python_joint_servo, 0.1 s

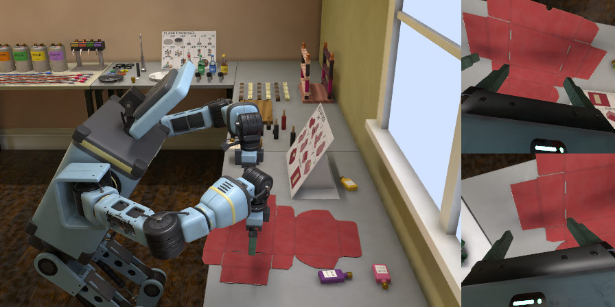R joints 124 40 -80 89 98 -99 46, 558 -216 134, -8 10 -99, -7 99 11, 110. L joints 137 10 -83 78 -78 102 -110, 531 8 215, 0 0 -100, 0 100 0, 110. Torso joints 320. Base. Camera 674 -1495 1010, -12 90 -42, 99 13 -2
right.servo_j([2.169, 0.702, -1.405, 1.549, 1.712, -1.727, 0.796])
right.gripper.move(0.110)
left.servo_j([2.384, 0.172, -1.452, 1.361, -1.370, 1.773, -1.917])
left.gripper.move(0.110)
torso.move(0.320)
base.move(0.000, 0.000, 0.000)

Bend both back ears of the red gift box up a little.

right.servo_j([2.265, 0.636, -1.500, 1.490, 1.727, -1.708, 0.836])
left.servo_j([2.395, 0.171, -1.447, 1.358, -1.366, 1.780, -1.918])
torso.move(0.314)
